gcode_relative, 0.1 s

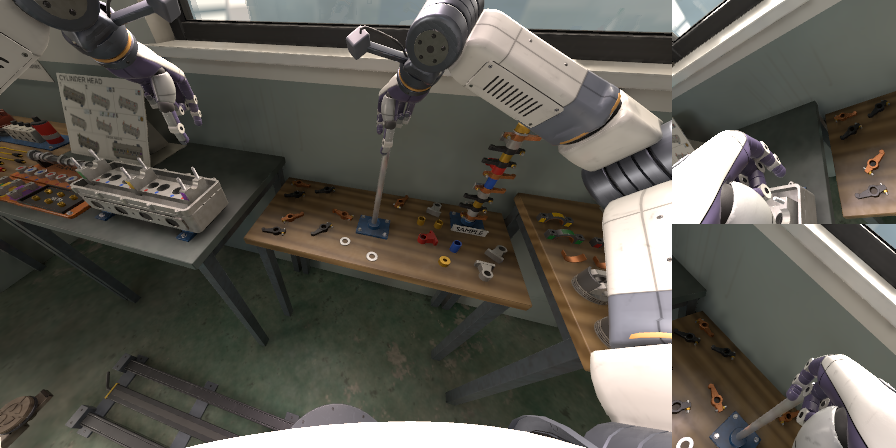R 593 -136 361, 1 9 -100, 100 -6 0, 42, tips 15 5 123, 15 81 115, 6 44 75, -10 40 67, -22 39 60. L 584 246 403, 0 -5 -100, -100 -3 0, 43, tips 15 -5 124, 15 -84 125, 6 -44 75, -10 -40 66, -21 -39 60. Base. Head -4 46. Camera 130 -5 583, 69 -5 -72, -7 -100 0

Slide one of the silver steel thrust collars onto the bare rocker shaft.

T1 G91 G1 X0.5 Y5.9 Z-25.6 A2.0 B-0.1 C-1.4 S30.7
T1 M100 (thumb) 0.6 3.4 -3.8
T2 G91 G1 X8.8 Y-10.0 Z-23.0 A-1.5 B0.0 C0.9 S27.6
T2 M100 (thumb) 0.0 -3.8 0.0
